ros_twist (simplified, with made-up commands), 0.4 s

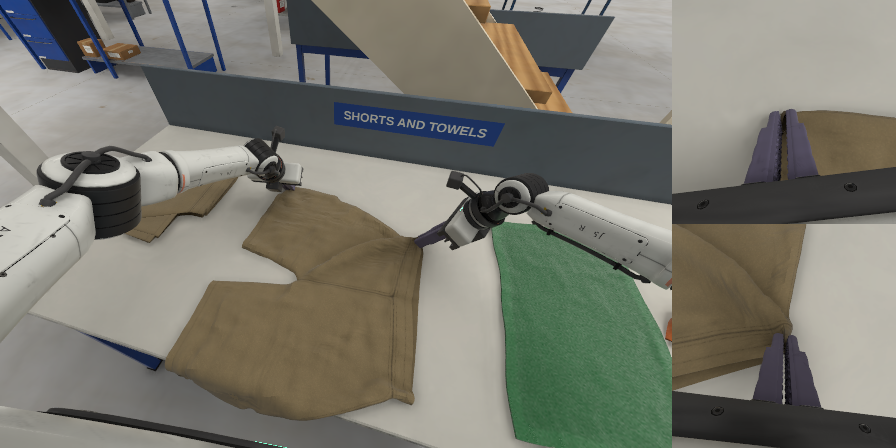R 589 -137 832, 25 40 -88, 85 -53 0, 4. L 753 247 819, 59 1 -81, 2 -100 0, 7. Base. Head 9 49. Camera 146 12 1367, 65 10 -75, 15 -99 0

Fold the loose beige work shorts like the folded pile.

right_twist: {linear: {x: 0.000, y: 0.000, z: 0.000}, angular: {x: 0.00, y: 0.00, z: 0.00}}
right_gripper: {position: 0.003}
left_twist: {linear: {x: 0.000, y: 0.000, z: 0.000}, angular: {x: 0.00, y: -0.01, z: 0.00}}
left_gripper: {position: 0.002}
cmd_vel: {linear: {x: 0.000, y: 0.000}, angular: {z: 0.000}}
head: {pan: 0.00, tilt: 0.00}
